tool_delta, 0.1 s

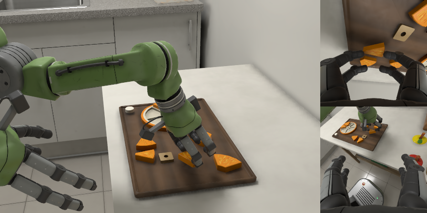R -169 344 481, 55 63 55, 62 13 -78, 126, tips 18 -74 147, 18 74 147, -18 74 147, -18 -74 147. L 72 469 696, 36 92 16, -41 0 91, 39, tips 18 27 131, 18 -28 131, -18 -21 129, -18 21 129. Camera 518, -1 45 89, 100 2 0

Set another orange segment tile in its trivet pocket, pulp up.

R500500500 L488517495508500518486t500497498i500504499m500498501r500503501
